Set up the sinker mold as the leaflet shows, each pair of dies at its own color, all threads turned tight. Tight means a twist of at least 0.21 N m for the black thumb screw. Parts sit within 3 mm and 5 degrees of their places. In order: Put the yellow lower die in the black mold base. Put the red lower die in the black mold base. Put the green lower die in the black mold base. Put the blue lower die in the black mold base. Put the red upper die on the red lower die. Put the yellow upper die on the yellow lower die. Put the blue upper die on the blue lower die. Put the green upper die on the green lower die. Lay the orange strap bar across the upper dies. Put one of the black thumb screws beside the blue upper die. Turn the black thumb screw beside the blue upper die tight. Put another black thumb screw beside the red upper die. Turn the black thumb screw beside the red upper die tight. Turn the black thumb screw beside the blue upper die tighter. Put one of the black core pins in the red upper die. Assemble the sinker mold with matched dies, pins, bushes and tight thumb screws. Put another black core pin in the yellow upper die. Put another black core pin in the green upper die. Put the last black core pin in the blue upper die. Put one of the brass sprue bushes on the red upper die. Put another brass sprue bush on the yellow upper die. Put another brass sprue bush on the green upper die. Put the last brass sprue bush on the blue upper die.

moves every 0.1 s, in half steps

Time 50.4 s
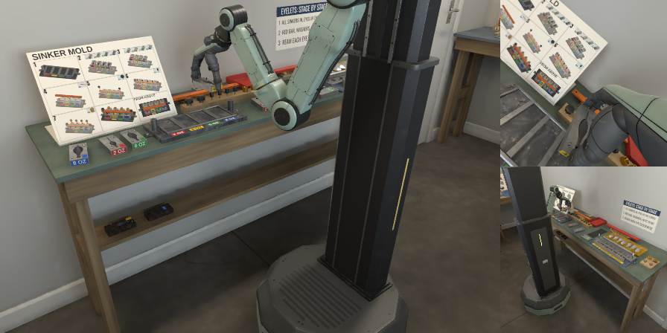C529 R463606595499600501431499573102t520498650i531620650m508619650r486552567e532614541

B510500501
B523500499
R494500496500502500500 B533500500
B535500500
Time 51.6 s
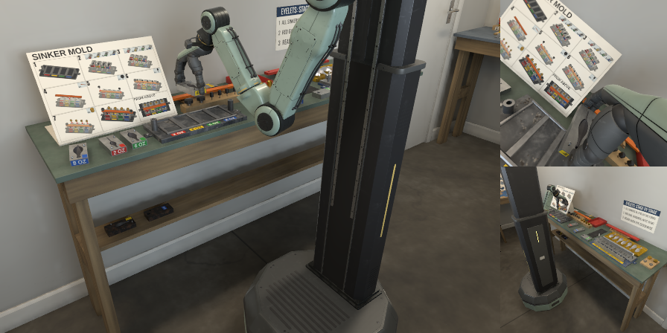C529 R450606585499600501432499573102t520498650i531620650m508619650r486552567e519614531

hold
R491530469500508500500
R479560439500514500500
R478560437501514502500
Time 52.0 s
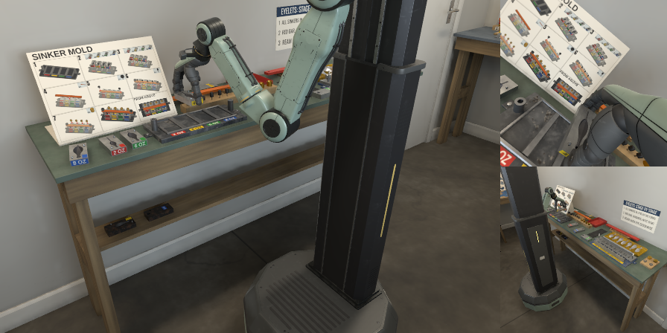C529 R447615577499600501437499578102t520498650i531620650m508619650r486552567e523616525

R486544454501512502500
R491530471498508501500
R494520483498504501500
R495508489
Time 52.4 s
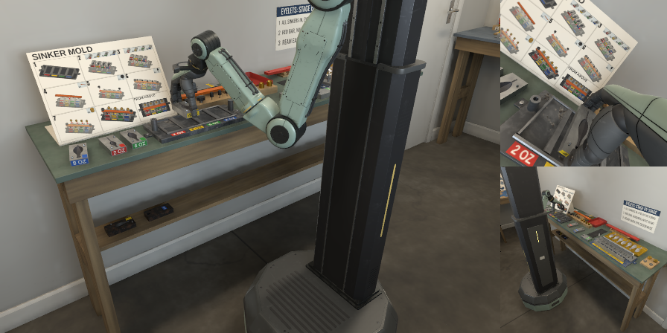C529 R445621572498600501441498581102t520498650i531620650m508619650r486552567e527618519

R499502492
R501500497
hold
hold
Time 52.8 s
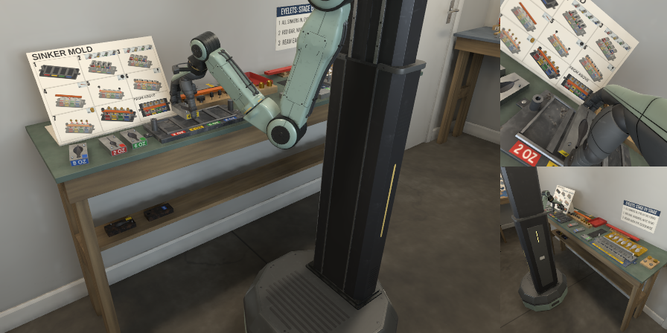C529 R445621571498600501441498581102t520498650i531620650m508619650r486552567e528618519

hold
hold
R502508499
R503520501
R503524503498502501500
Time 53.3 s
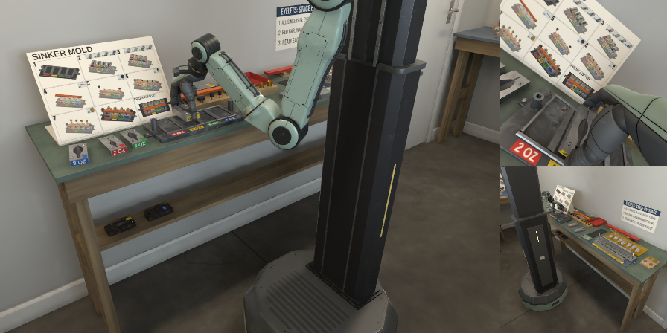C529 R445624571498600501441499581102t520498650i531620650m508619650r486552567e529619518

R502520504
R501514502
R502510499
R502508499
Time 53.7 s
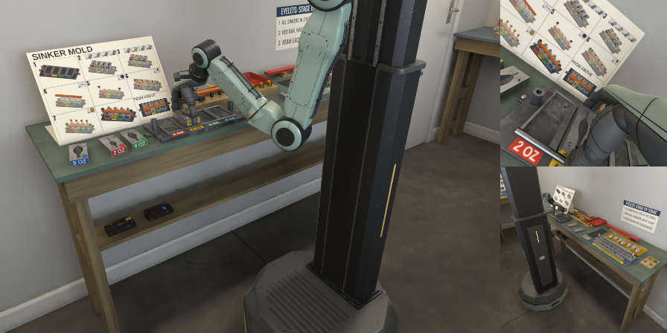C529 R445628571498600500442499581102t520498650i531620650m508619650r486552567e531619517

R500506500
R500506500
hold
hold
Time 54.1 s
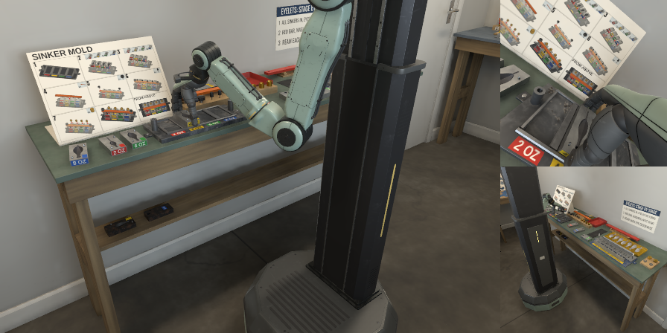C529 R445629571498600500442499581102t519498650i531620650m509619650r486552567e532619517

Rt501518502i499490502m499490501
Rt500499500i500499500m500499500
Ri500501500m500501500
R502500499
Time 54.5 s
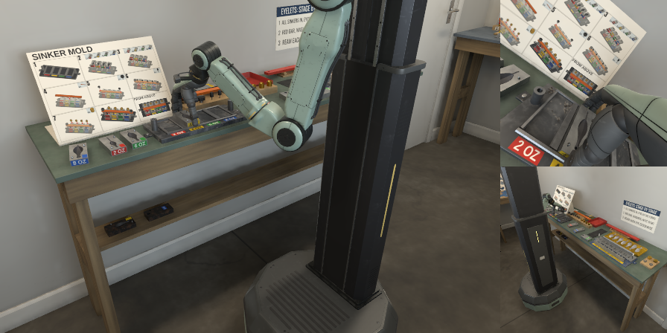C529 R445629571498600500442499581106t519495649i531621650m508620650r486552567e532619517

Rt500501500m500501500
R500496500t500500501i500500501m500501500
R500476500t500495499i500502499m500504500r500500501
R494456496t500492498i500503499m500505500r500498505
